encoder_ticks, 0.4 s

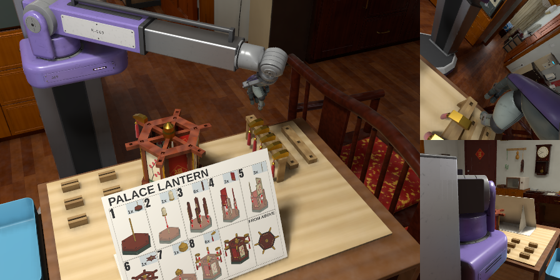R joints -47 87 266 29 -105 -132, 458 560 961, 6 12 -99, -100 1 -6, 27, tips 15 27 122, 24 68 123, 6 68 123, -9 31 78, -18 32 70. Torso joints 703. Base. Camera 1522 -26 1803, -72 28 -64, 37 93 -1
1510,3043,266,2383,853,551,27,15,27,122,24,68,123,6,68,123,-9,31,78,-18,32,70,703,0,0,2048

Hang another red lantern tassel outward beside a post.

1544,3036,282,2373,843,517,27,15,27,122,24,69,123,6,69,123,-9,31,78,-18,33,71,703,0,0,2048
